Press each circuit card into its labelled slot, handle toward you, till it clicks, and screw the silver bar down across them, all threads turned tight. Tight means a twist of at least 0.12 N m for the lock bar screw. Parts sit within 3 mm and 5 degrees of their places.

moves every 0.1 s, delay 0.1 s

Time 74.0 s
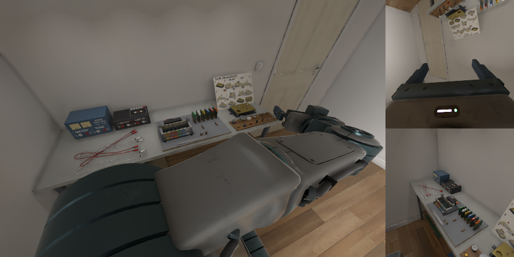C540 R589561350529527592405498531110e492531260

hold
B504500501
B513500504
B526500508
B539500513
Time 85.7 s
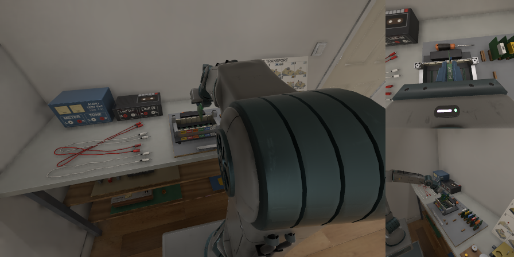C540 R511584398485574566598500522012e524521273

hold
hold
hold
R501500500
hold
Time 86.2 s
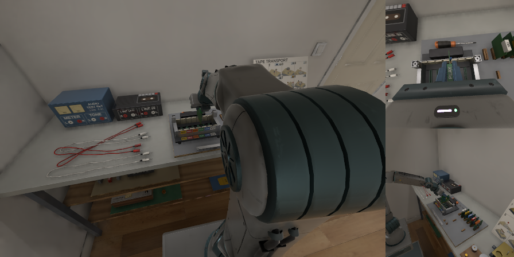C540 R511586398485574566598500522012e524521274

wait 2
R500504500
R499508499500499499500
R499514499
R499517500
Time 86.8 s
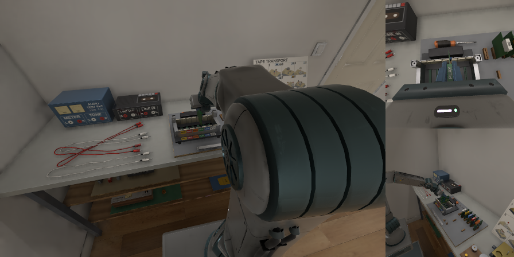C540 R511588398485574565597500523012e525521275

R500521500
R500522500
R500521500
R500516500
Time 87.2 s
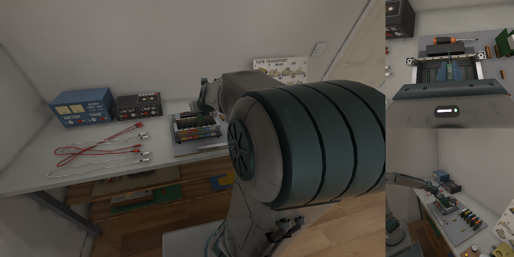C540 R511596398485574566597500523012e528521278

R500513500
R500513500
hold
hold
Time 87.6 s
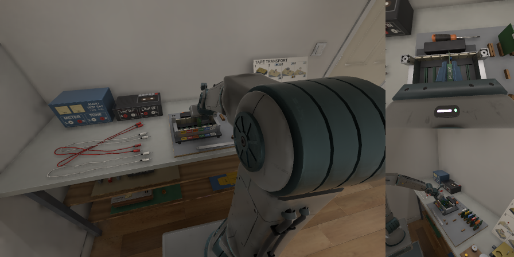C540 R511599398485573566597499523012e529521279

R501505500
R501502500498500500510
R501501500498500500507
hold
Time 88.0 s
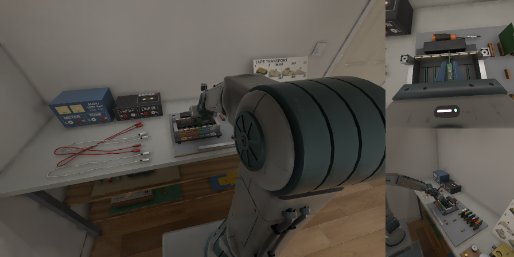C540 R511599398485574565597500523022e529521279

hold
hold
hold
hold
R500491500
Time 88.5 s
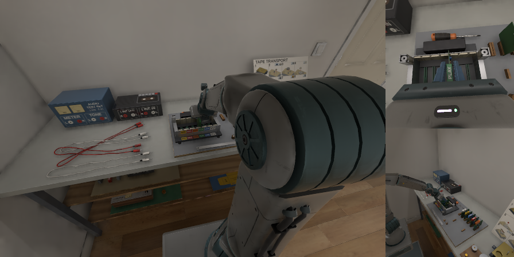C540 R511599398485574565597500523019e529521279

R501482501
R509473507
R520473515500500501505
R534483524
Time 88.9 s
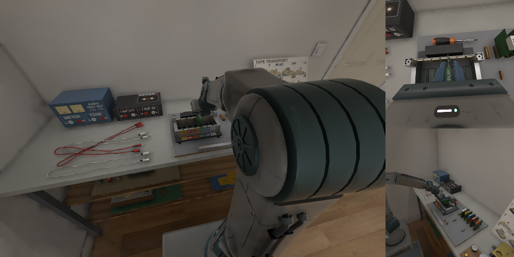C540 R514591400485574565597500523019e528521277

R541497530
R545506533
R547507534501500500500
R546506533e541510531
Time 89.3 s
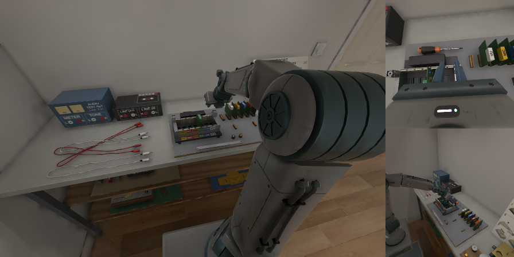C540 R532590413484574565597501523024e543522290

R546506534
R545506533
R541506531
R533505524501500499500
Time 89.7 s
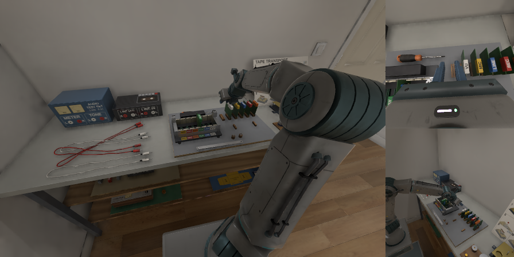C540 R550593426484574566597501523024e558528302

R523503517
R511501508
hold
hold
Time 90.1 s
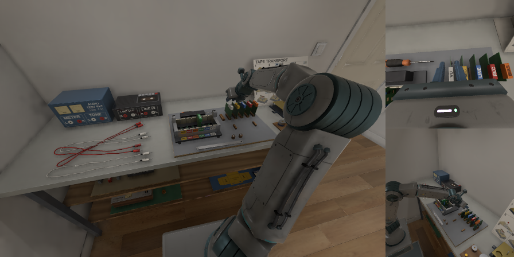C540 R556594431485573566597500523024e562530306

hold
hold
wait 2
R500508500500500501500
R500516500
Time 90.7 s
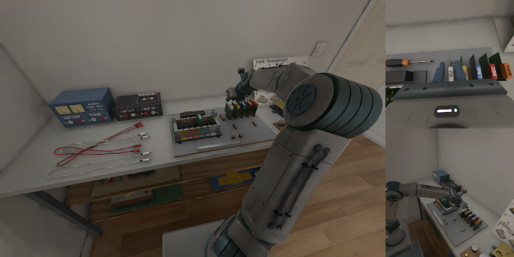C540 R556594431485573566597500523024e562530306

R500521500
R500519500
R500513500
hold
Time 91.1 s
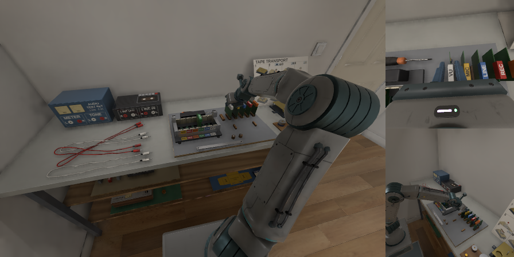C540 R556601431484573566597501523024e564531307

hold
R500499499500500500476
R500500500
hold
